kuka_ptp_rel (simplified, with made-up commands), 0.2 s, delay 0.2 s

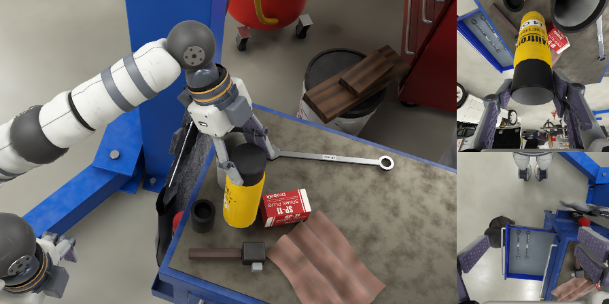R joints 170 2 66 63 -22 -107 57, 282 0 1201, 0 0 -100, 0 100 0, 120. L joints 154 -6 -62 42 68 -97 -52, 520 282 1223, 48 -23 -85, 42 91 0, 58. Torso joints 427. Camera 523 -158 2023, -4 49 -87, 97 21 7

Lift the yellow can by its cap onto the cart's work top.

R: PTP_REL {A1 -0.11, A2 -0.14, A3 -0.03, A4 -0.24, A5 -0.03, A6 -0.07, A7 -0.07}
L: PTP_REL {A1 -0.23, A2 -1.43, A3 0.60, A4 4.15, A5 0.00, A6 1.75, A7 -2.50}
L: GRIP(48.5)
